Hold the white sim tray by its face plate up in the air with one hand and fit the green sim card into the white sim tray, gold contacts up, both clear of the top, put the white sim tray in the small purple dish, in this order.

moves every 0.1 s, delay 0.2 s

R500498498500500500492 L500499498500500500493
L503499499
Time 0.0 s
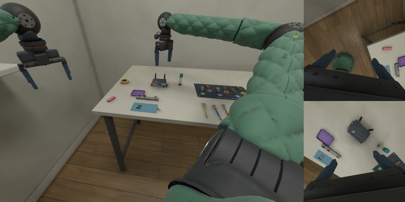C535 R519563439500600500570500571110e625520370 L398561363500600500570500571110e342524251

R501499498501502500487 L508500500501500500490
R501500499501504500500 L519503501501500501500
R500501499502506501491 L530506502501501502493
R499501499502508501500 L539508504502501502500
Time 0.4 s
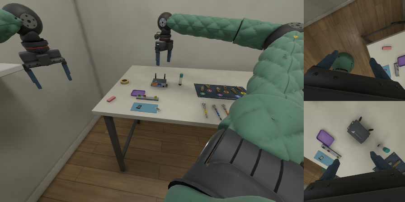C535 R519564439500600501572500569093e625520370 L402562364500600500570500571097e343524253

R499502499503509501492 L547510505502501502494e518500527
R499502499503510501500 L550510505502501502500e521499530
R499502499503510501492 L552510506503501502493e522501531
R499502499503510501500 L552511506503501502500e524501532
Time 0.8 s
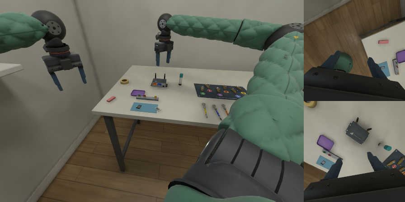C535 R519565440499600504581498559076e626521370 L421566366496600503571501570084e349523262

R498502499503511501491 L552512505503501502493e526501532
R499502499503510501500 L550511505502501502500e527501531
R499502499503510501492 L551511505502501502493
R499502499503510501500 L552511506503501502500
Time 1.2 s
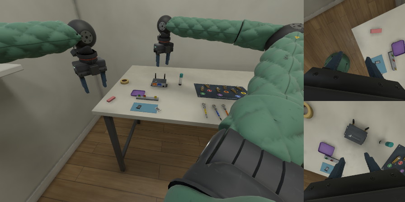C535 R518567440499600509589497546059e626521369 L443572369493600506572501569070e359521274

R499502499503510501491 L552511506503501502494
R499501498503510501500 L550510505503501502500
R499501499504511501492 L551511505503501502496e538499530
R499502499504510501500 L550510506502501502500
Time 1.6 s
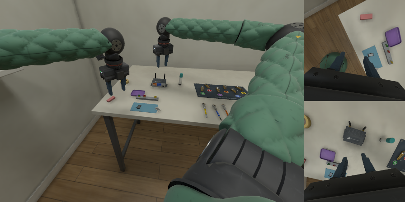C535 R517569440499599513595497531042e626520368 L466578372489599510573501568057e373521287

R499502499503510501493 L551510506502501502500
R499502499503510501500 L551511506503501502500
R499502499503510501500 L551511505503501502500
R499502499503510502500 L549510505503501502500
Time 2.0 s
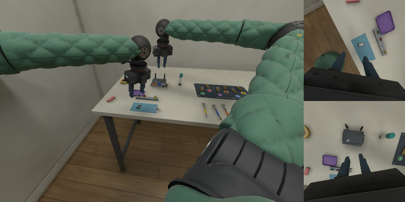C535 R516570441500598518599497516028e626519368 L488583375486598513574501567053e390520298

R499502499503510502500 L546510504502501502500e544504522
R499502499503510501500 L537514504502501501500e535506517
R499502499503510501500 L528519502502501501500
R498502499503509501500 L514524501
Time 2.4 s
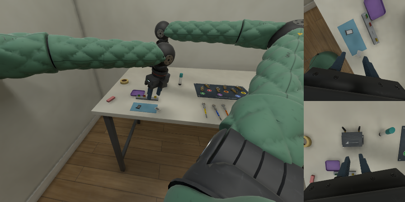C535 R515572441501597522600498500028e625517367 L507589378483597516575502566053e406521307

R499501499502508501500 L507527500
R499500499502507500500 L502523499
R500499498501505500500 L500516498
R500498498 L500508498
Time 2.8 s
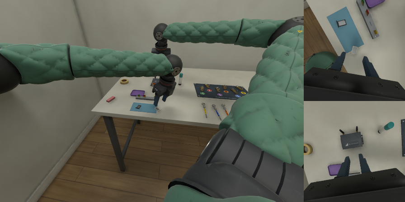C535 R515574441504597525599500488028e624515367 L511600378483597517575502566053e410526310

hold
hold
hold
hold
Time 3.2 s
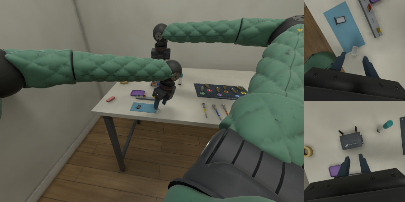C535 R515574441504597525599500486028e624515368 L511603378483597517575501566053e410528310

R500498498
L499497498
R500497497
L500497498
L500498498
hold
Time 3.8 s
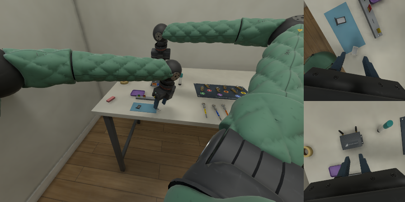C535 R515573441504597525599500486028e624515367 L511602378483597517575501566053e410528310

hold
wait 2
Le503511504
hold
R500498498
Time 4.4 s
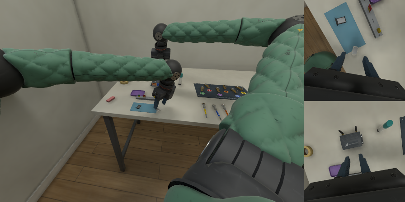C535 R515573441504597525599500486028e624515367 L511602378483597517575501566053e410529310

hold
L500498498
hold
L500500499501500501497
L500505499502501502500
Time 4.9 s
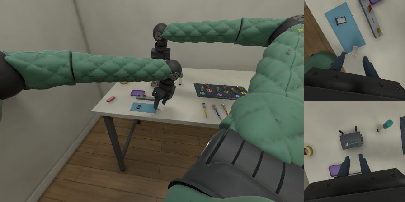C535 R515573441504597525599500486028e624515367 L511602378483597517575501566053e409529310

L500510499503501503497
L499515500504501504500
L500514499504501503497
L500509499
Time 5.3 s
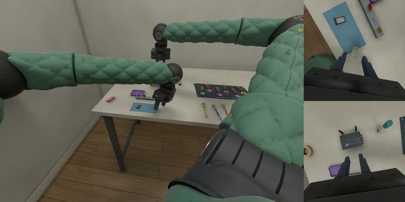C535 R515573441504597525599500486028e624515367 L511607378479595521576502565046e411529311

L500505499501500500497
L500501499500500500500
L500499498500500500497
hold
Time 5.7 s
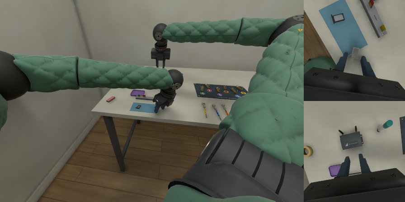C535 R515573441504597525599500486028e624515367 L511610378478595523576502565040e412530311

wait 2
L500499500
hold
L500499500500500500497
hold
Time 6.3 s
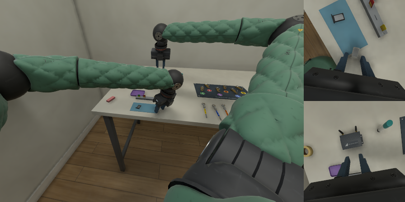C535 R515573441504597525599500486028e624515368 L511610378478595523576502565038e412530311

hold
L500499499501500500497
hold
L500499499500501500497
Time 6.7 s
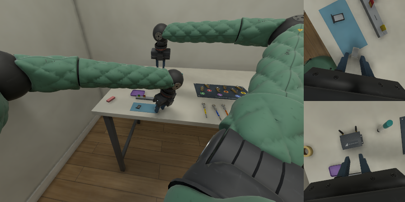C535 R515573441504597525599500486028e624515368 L511610378478595523576502565032e412530311

hold
L500499498500500500497
hold
L500499499500500500497
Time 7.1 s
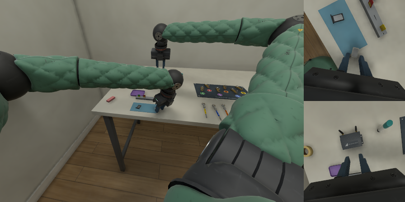C535 R515573441504597525599500486028e624515367 L511610379478595523576502564026e412530311

hold
L500498499500500500497
hold
hold
hold
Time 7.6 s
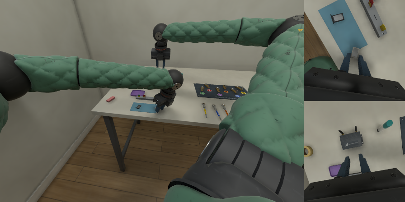C535 R515573441504597525599500486028e624515367 L511610378478595523576502565023e412531311

L500492498
L500485498
L498476499500501500500
L494471501500504500500
L485472504500510500500
